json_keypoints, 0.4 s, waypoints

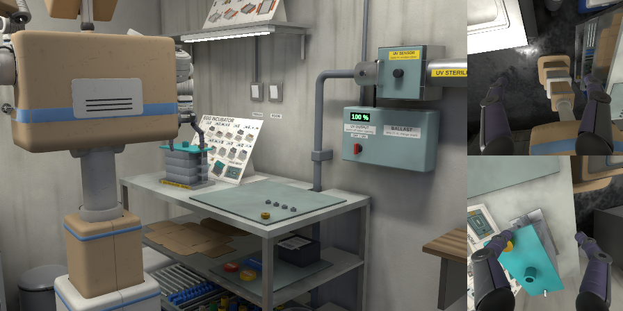R 273 -448 180, -1 0 -100, 20 98 0, 107, tips 0 -64 145, 0 59 147. L 429 124 399, 1 0 -100, -1 -100 0, 126, tips 0 75 146, 0 -74 147. Base. Camera -1263 428 458, 80 -58 -18, -59 -81 -1
{"right": {"points": [274.6, -447.9, 299.6, 260.3, -510.1, 179.8, 285.9, -385.7, 179.5], "thumb": [0.0, -64.1, 145.2], "index": [0.0, 59.5, 146.9]}, "left": {"points": [428.7, 124.4, 518.6, 428.7, 51.0, 398.8, 430.2, 197.1, 398.4], "thumb": [0.0, 74.5, 146.0], "index": [0.0, -74.1, 146.5]}, "base": [0.0, 0.0, 0.000]}

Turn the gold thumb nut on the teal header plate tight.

{"right": {"points": [307.7, -458.3, 299.1, 296.5, -517.9, 179.2, 318.3, -398.9, 179.1], "thumb": [0.0, -57.1, 146.2], "index": [0.0, 59.8, 146.8]}, "left": {"points": [431.9, 125.9, 517.1, 431.7, 52.3, 397.4, 433.1, 198.4, 396.7]}, "base": [0.0, -0.1, 0.000]}
